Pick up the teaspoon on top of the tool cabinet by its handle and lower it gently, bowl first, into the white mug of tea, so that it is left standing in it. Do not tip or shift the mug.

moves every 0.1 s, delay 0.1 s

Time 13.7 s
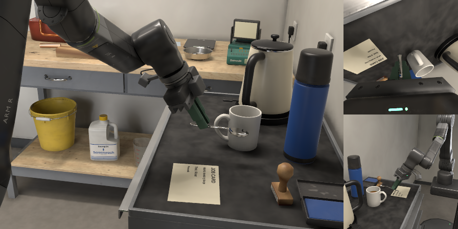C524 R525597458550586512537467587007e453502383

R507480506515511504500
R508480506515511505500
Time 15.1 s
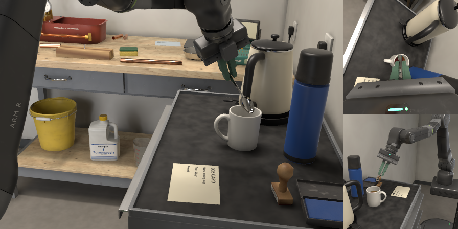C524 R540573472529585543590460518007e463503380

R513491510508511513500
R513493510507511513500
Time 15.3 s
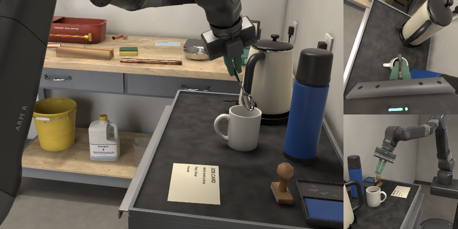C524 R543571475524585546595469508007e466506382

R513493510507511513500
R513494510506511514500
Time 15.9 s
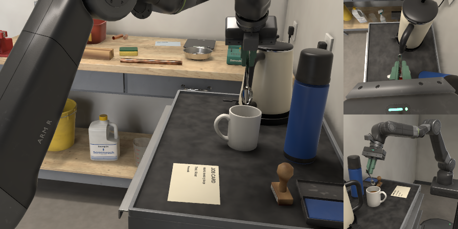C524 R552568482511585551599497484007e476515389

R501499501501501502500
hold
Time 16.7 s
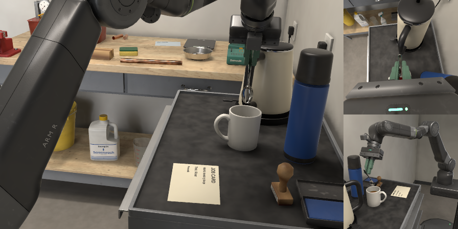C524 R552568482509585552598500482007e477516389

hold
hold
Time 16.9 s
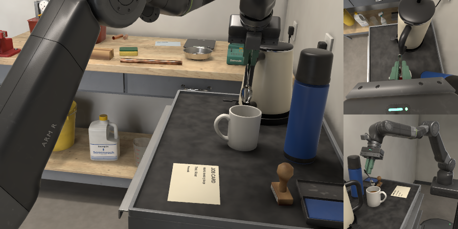C524 R552568482509585552598500482007e477516389

R499504498
R499510496
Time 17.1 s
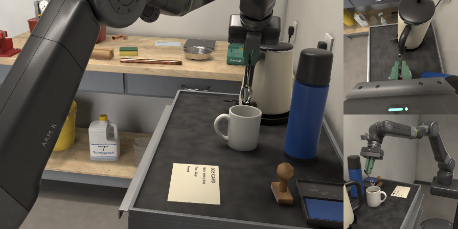C524 R552569482509585552598500482007e477516389

R498517495
R498523494
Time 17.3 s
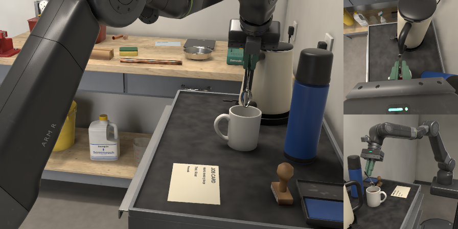C524 R552573481509585552598500482007e477515388

R498527493
R498527493
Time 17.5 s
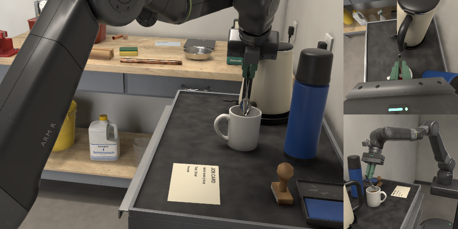C524 R552579480509585552598500482007e477515388

R497525493
R497522493499499500500
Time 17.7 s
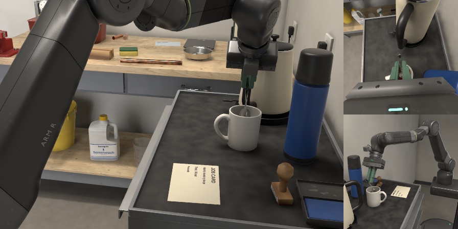C524 R551585479509585552598500482007e477515388

R498518494
R499514496
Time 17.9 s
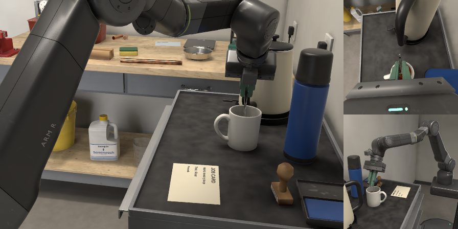C524 R551589478509585551599500483007e478515388

R499510497
R499508497
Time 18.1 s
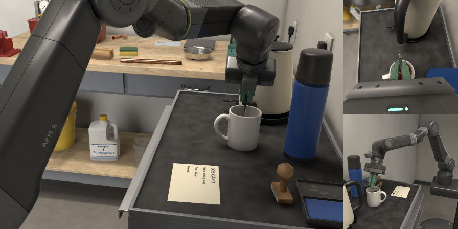C524 R551592477509585551599500483007e478516388

R499506497
R499506498
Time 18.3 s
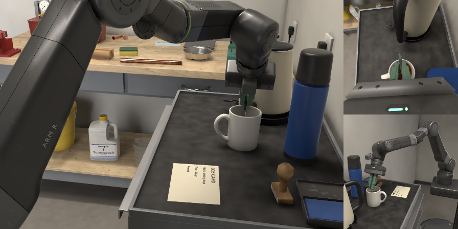C524 R551593477509585551599500483007e478516388

R498504498
hold
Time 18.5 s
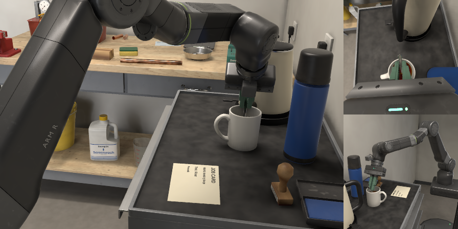C524 R551595477509585551599500483007e478516388

R499499499
hold
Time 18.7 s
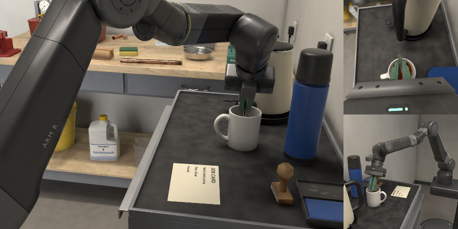C524 R551595477509585551599500483007e478516388

hold
R499499499500500499513
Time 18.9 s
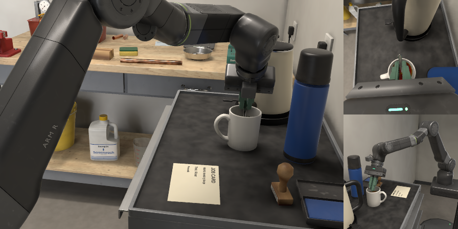C524 R551595477509585551599500483007e478516388

hold
hold
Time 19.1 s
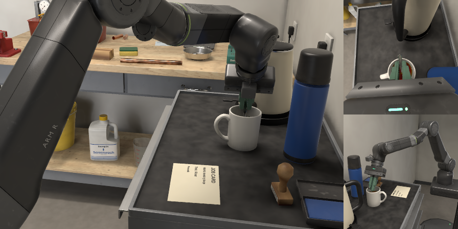C524 R551595477509585551599499483007e478516388

hold
hold
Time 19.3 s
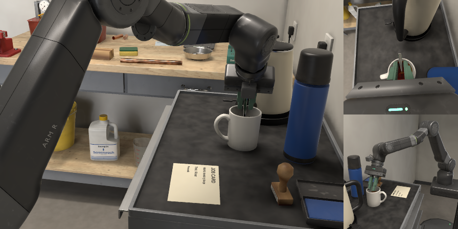C524 R551595477509585551599499483020e478516388

hold
R499497498
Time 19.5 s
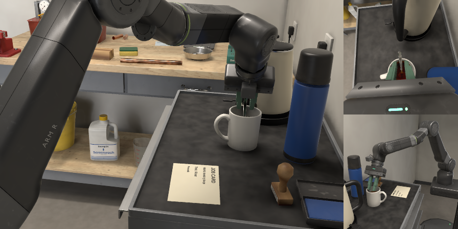C524 R551595477509585551599499483020e478516388

R498494496
R498487492500500500540
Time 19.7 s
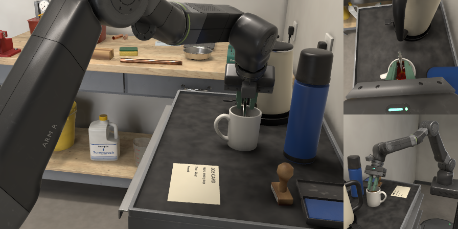C524 R551594476509585551599499483020e478515388

R497479489500500500540
R496472486500500500540
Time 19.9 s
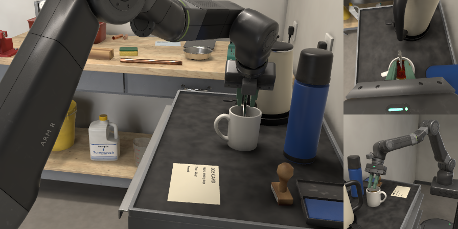C524 R551590474509585551599499483020e477513385

R496467485500500500540
R496465486500500500540
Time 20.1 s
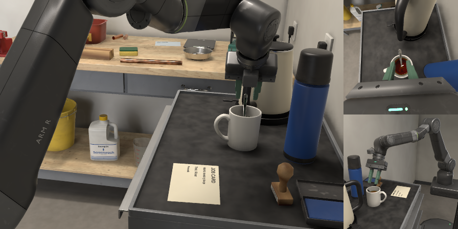C524 R550583471509585551599499483052e475510382

R496465488500500500540
R497470491500500500540
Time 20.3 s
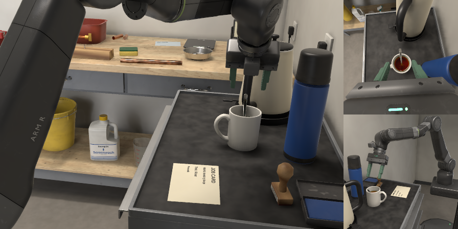C524 R549575468509585551599499483060e473507379

R498479494500500500540
R499488497500500500529
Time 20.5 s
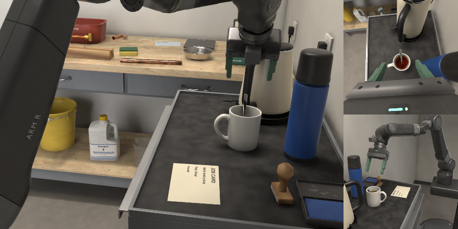C524 R549570467509585551599499483101e472506378

hold
hold
